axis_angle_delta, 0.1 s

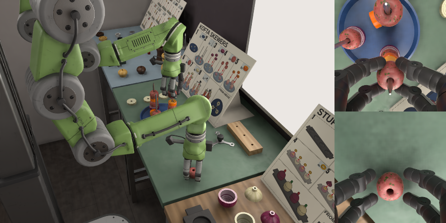R 381 -178 22, 0 0 -100, 57 82 0, 34, tips 18 -25 147, 18 25 146, -18 24 146, -18 -25 146. L 456 140 122, 0 0 -100, 76 65 0, 11, tips 19 13 145, 18 -13 145, -18 -13 145, -18 13 145. Base. Camera 11 -794 795, 33 73 -59, 91 -42 -1

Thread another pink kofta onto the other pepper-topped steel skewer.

right position: 0.0 0.0 0.0; rotation: 0.44 -0.89 0.06 0.1; gripper: 3.4; index: 0.0 0.0 0.0; middle: 0.0 0.1 0.0; ring: 0.0 0.0 0.0
left position: 0.0 0.0 -1.7; rotation: -0.22 -0.97 -0.04 0.3; gripper: 0.0; thumb: -0.1 -0.7 -0.2; index: 0.1 0.9 -0.3; middle: 0.1 1.0 -0.4; ring: 0.1 -0.9 -0.3
base: 0.0 0.0 0.0
